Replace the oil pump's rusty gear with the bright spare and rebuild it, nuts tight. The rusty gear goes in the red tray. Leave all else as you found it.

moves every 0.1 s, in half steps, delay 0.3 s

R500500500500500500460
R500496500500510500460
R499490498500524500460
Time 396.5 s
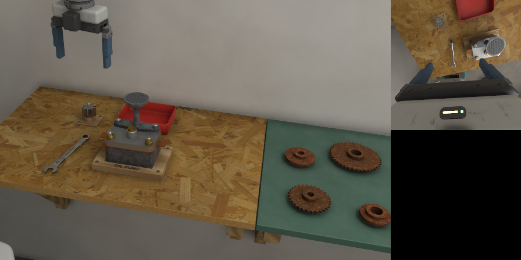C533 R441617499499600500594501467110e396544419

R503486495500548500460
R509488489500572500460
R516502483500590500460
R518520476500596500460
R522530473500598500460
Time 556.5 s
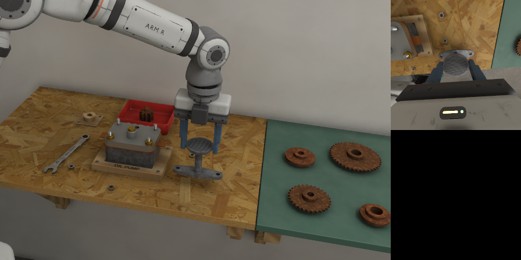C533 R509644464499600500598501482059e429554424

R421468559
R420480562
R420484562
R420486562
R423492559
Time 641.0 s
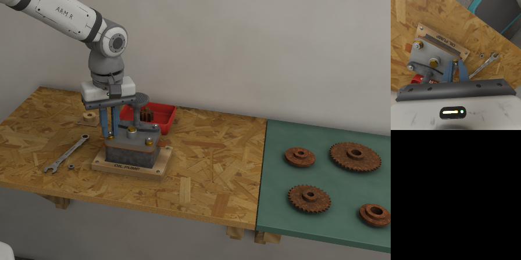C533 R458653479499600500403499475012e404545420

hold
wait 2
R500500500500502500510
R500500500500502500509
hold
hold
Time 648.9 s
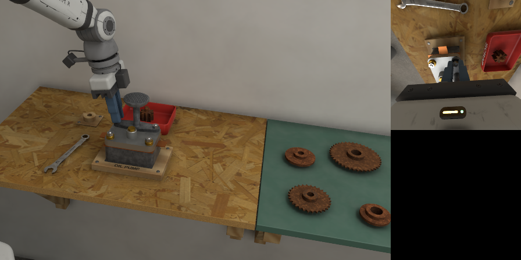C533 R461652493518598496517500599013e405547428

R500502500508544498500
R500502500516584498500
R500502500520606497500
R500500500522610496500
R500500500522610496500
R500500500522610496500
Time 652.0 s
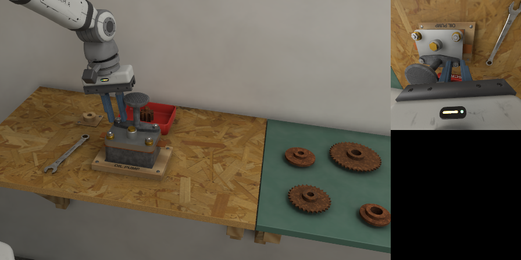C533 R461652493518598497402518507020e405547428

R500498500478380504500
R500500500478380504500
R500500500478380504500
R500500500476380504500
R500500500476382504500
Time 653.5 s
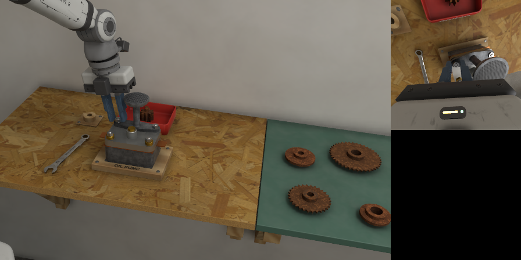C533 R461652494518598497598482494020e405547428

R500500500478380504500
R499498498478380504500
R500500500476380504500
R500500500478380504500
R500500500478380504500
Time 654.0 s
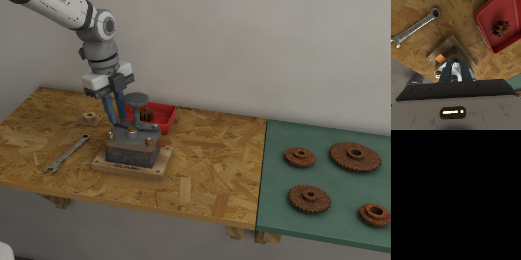C533 R461652494518598496551494586020e405547428

R500498500480388503490
R500498500486428502500
hold
hold
R500500500500500500500
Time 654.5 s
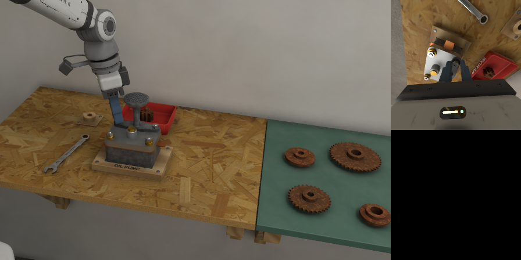C533 R461652494518598496460510591018e405547428

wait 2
R500500500510546497500
R500500500518592497500
R500502500522612496500
R500502500522614496500
R500500500522614496500
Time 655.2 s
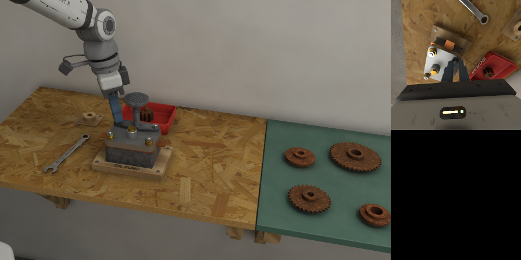C533 R461652493518598496488506599013e405547428

R500500500522616496500
R500500500522616496500
R500500500522614496500
R500500500522614496500
R500500500522616496500
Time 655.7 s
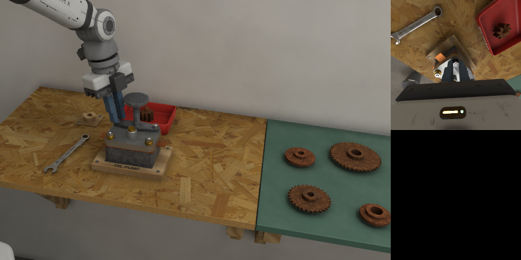C533 R461652493518598496579488561013e405547428

R501500502524616496500
R501500502524614496500
R500502500522614496500
R500502500522614496500
R500502500522616496500
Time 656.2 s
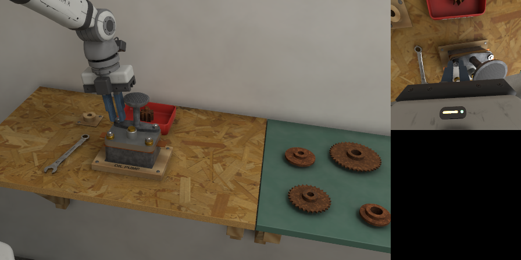C533 R461652493518598496591482462013e405547428

R500502500522616496500
R500502500522614496500
R500502500522614496500
R500500500522614496500
R500500500522616496500
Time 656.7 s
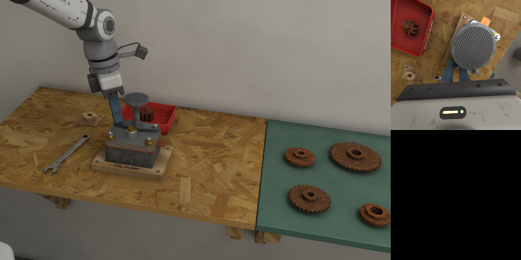C533 R461652493518598496512494401013e405547428

R500500500524616496500
R500500500524614496500
R500500500522614496500
R500500500522612496500
R500500500518592497500
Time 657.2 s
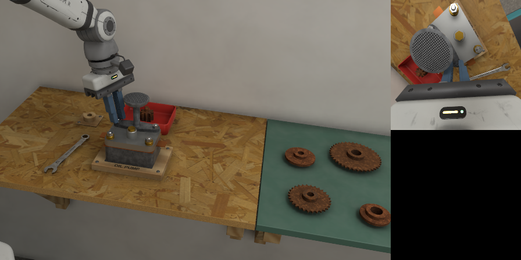C533 R461652494518598496421512439013e405547428

R500500500513568496507
R500500500506538498500
hold
hold
R500500500500490500500
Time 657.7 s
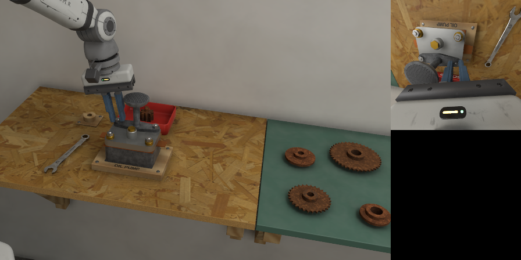C533 R461652493518598496402518508016e405548428

R500500500492452502500
R500500500484410502500
R500500500478386504500
R500500500478380504500
R500500500478380504500
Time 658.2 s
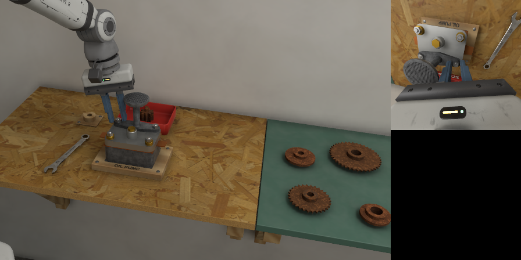C533 R461652494518598496404516476020e405547428

R500500500478380504500
R500498500476380504500
R500500500476380504500
R500500500478380504500
R500500500478380504500
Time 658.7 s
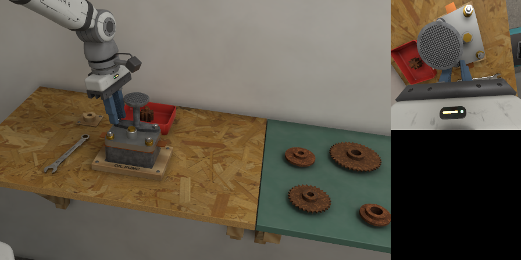C533 R461652494517598496476501403020e405548428

R500498500478380504500
R500500500476380503500
R499500498478380502500
R499500498478380504500
R500498500476382504500
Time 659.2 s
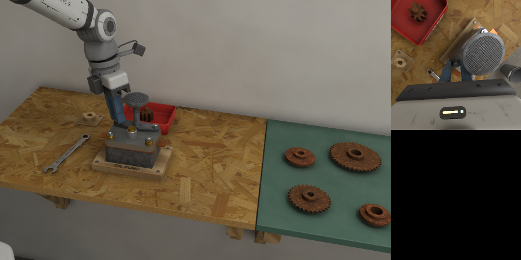C533 R461652494518598496574484435020e405548428

R501500502476382504500
R500500500478380504500
R501500498478380504500
R500498500478380504500
R501500502476380504500
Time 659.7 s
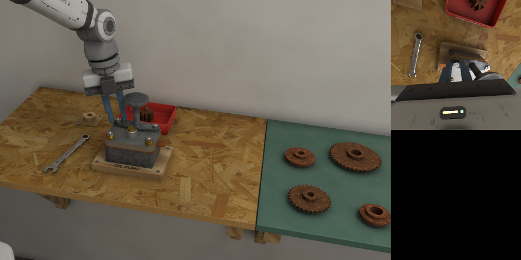C533 R461652494518598496592485537020e405548428

R500500500478380504500
R499500498478380504500
R499500498478380504500
R500500500478388504491
R500500500486428502500
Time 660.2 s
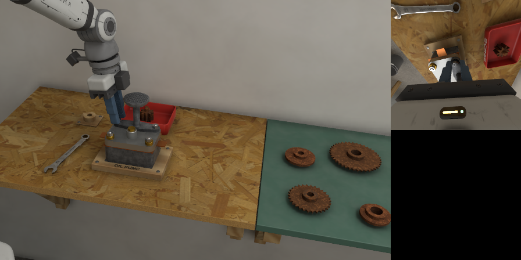C533 R461652493517598496511502599020e405547428

hold
R500498500500496500500
hold
hold
R500498500510546497500
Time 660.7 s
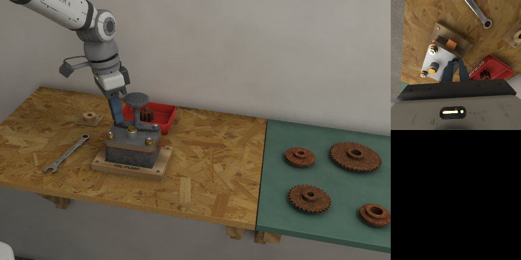C533 R461652493518598496459511590013e405548428

R500498500518590497500
R500500500522612496500
R500500500520614497500
R500500500522616496500
R500500500522616496500
R500500500522616496500
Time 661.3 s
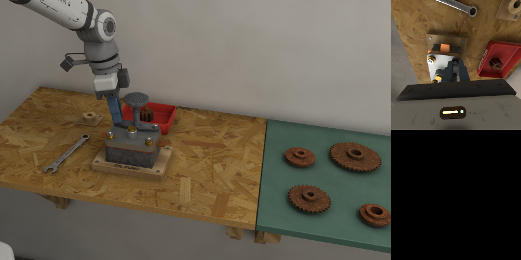C533 R461652493518598497518500598013e405547428

R500500500522614496500
R500500500522614496500
R500500500522614496500
R501500502522616496500
R501500502522616496500
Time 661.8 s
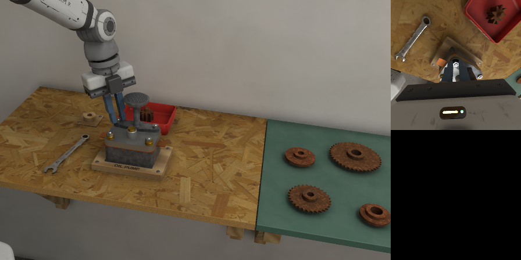C533 R461652493518598496593484533013e405547428

R501500502522614496500
R500500500522614496500
R500500500522616496500
R500502500522616496500
R500502500522614496500
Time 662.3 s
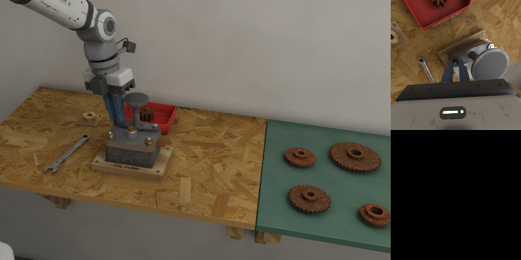C533 R461652493518598496575484435013e405548428

R500502500522614496500
R500500500522616496500
R500500500522616496500
R500500500522614496500
R500500500522614496500
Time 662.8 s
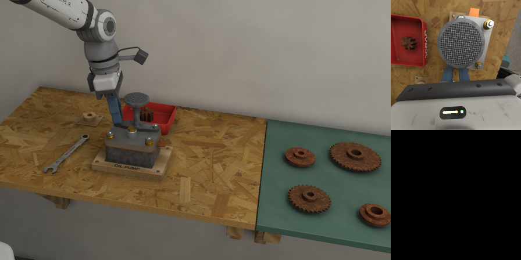C533 R461652493517598496481499402013e405548429

R500500500521616494500
R500500500521612494500
R500500500517592495500
R500500500514566498507
R500500500508536498500
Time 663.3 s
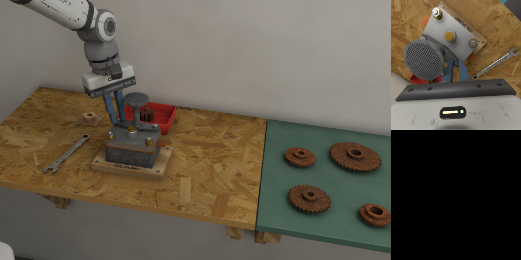C533 R461652493518598496407515467013e405548429

R500500500504514499500
hold
R500500500498492501500
R500500500490452503500
R500500500482408503500
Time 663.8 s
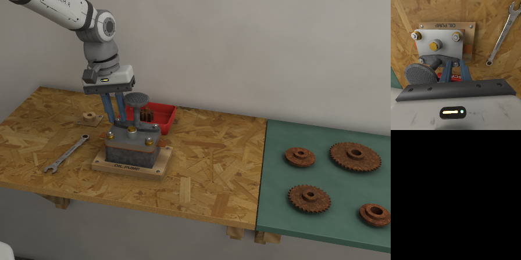C533 R461652494518598496402518509020e405547428

R500500500478386504500
R500500500478380504500
R500500500478380504500
R500498500478380504500
R500498500476380504500
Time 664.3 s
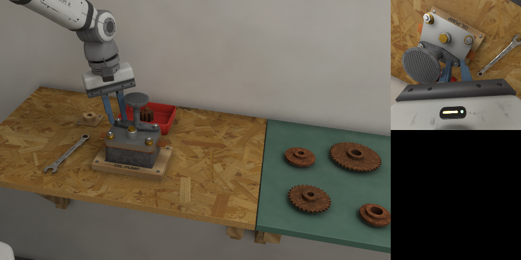C533 R461652494518598496417513446020e405548429

R500500500476380504500
R500500500478380504500
R500500500478380504500
R500500500478380504500
R500500500476382504500
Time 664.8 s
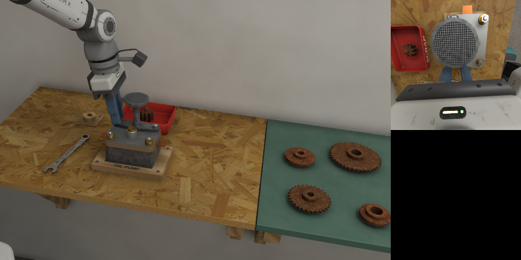C533 R461652494518598496509494401020e405548428

R500500500476382504500
R500500500478380504500
R500500500478380504500
R499498498478380504500
R500498500478380504500
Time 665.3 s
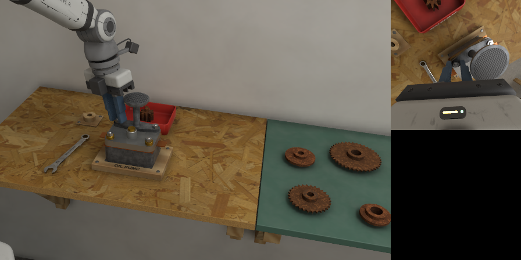C533 R461652494517598496591482462020e405548429

R500500500478380504500
R500500500478380502500
R500500500478380502500
R500500500476380504500
R500500500476380504500
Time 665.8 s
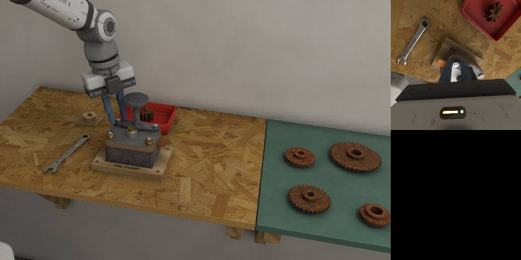C533 R461652494517598497575489565020e405548428

R500500500478380504500
R499498498480388503480
R499498498486428502500
R500500500
R501500502500496500500
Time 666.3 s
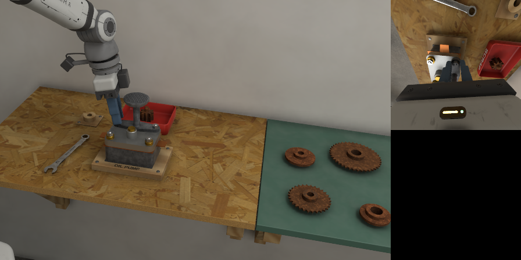C533 R461652494518598496479507597020e405547428

hold
hold
hold
hold
R501500502508544498500
